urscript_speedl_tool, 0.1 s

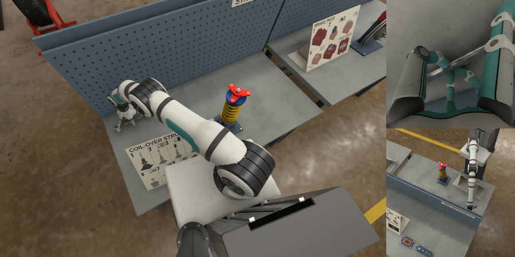R -385 970 536, -2 100 3, -55 -4 83, 17, tips 0 -17 132, 105 -34 136, 10 13 132, -9 12 133, -106 -34 135. Base. Head -19 64. Camera 982, 0 90 44, 100 0 0

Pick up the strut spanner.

speedl(in_tool([-0.001, 0.001, -0.018, 0.00, 0.00, 0.00]), a=5)
rq_move(253)
set_thumb([0.000, 0.000, 0.000])
set_index([0.000, 0.000, 0.000])
set_middle([0.000, 0.000, 0.000])
set_ring([0.000, 0.000, 0.000])
set_little([0.000, 0.000, 0.000])
set_base([0.000, 0.000, 0.00])
set_head([0.00, 0.00])
